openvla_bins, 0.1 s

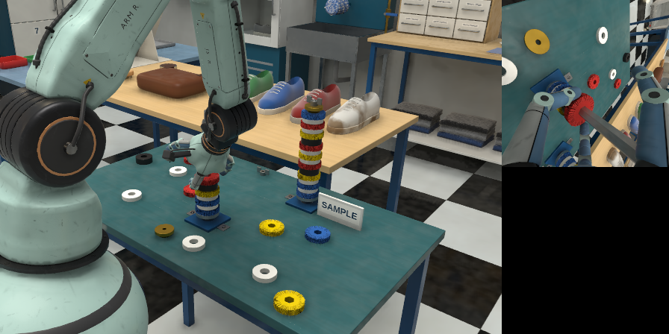R -126 16 1137, -36 43 83, 19 -83 52, 94, tips 0 -16 147, 71 41 147, -59 33 146. Base. Camera 612, 2 -91 -41

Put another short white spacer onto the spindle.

128 127 125 128 128 128 169 128 128 128 128 128 128 128 128 128 128 128 128
